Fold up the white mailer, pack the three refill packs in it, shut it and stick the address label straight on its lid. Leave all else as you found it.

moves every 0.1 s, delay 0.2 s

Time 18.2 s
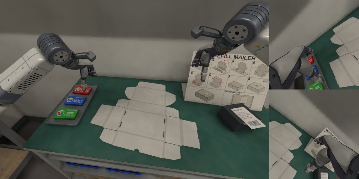C540 R566564357500600500512500599096t515488623i521606624m504606625r487607622l472604602e620552283 L445583364500600500488500401096t515512623i521394624m504394625r488393622l472396602e381573297 E507540

Re504488495 Le496485493
Re504489496 Le497486493
Re503489496 Le497486493
Re503487496 Le497484493
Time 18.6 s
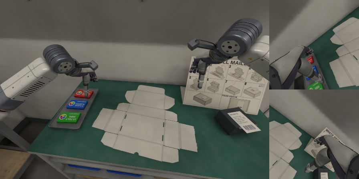C540 R566573357500600500512500599096t515488623i521606624m504606625r487607622l472604602e621557281 L445592364500600500488500401096t515512623i521394624m504394625r488393622l472396602e380576294 E507540

Re503487495 Le497484493
Re503487495 Le498484494
Re503487496 Le498484494
Re502487496 Le498485494
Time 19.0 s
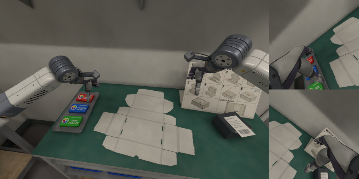C540 R566584357500600500512500599096t515488623i521606624m504606625r487607622l472604602e622561279 L445602364500600500488500401096t515512623i521394624m504394625r488393622l472396602e379579291 E507540

Re502487496 Le499485495
Re502487496 Le499485495
Re501487496 Le499484495
Re501487496 Le499484495
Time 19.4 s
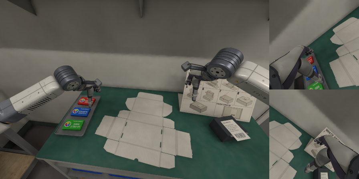C540 R566593357500600500512500599096t515488623i521606624m504606625r487607622l472604602e623565277 L445611364500600500488500401096t515512623i521394624m504394625r488393622l472396602e378581289 E507540

Re501487496 Le500484495
Re501487496 L500500500e500485496
Re501488497 Le500487497
Re500491498 Le500490497
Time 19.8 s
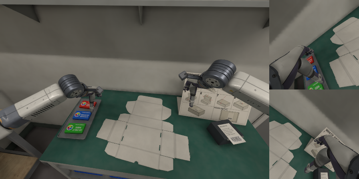C540 R566602357500600500512500599096t515488623i521606624m504606625r487607622l472604602e624569276 L445621364500600500488500401096t515512623i521394624m504394625r488393622l472396602e378584287 E507540

R500499500e500492498 Le500491498
Re500493499 Le500492498
Re500495499 L500499500e500494499
Re500496499 Le500495499
